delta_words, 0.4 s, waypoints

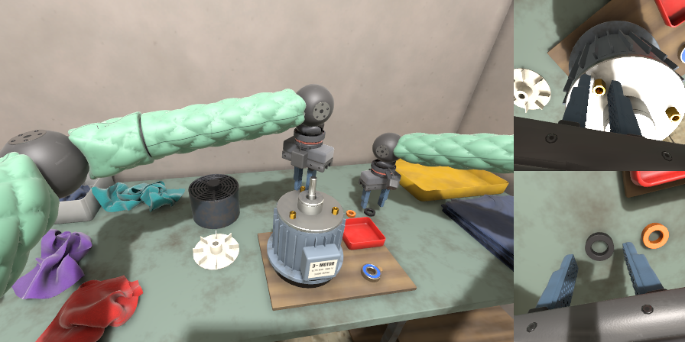R 389 523 676, 0 100 0, -99 0 -14, 52. L 117 357 530, 0 100 0, 76 0 -65, 21. Camera 567, 0 50 86, 100 0 0

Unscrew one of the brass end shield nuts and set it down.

R right 0 L right 0 close 21
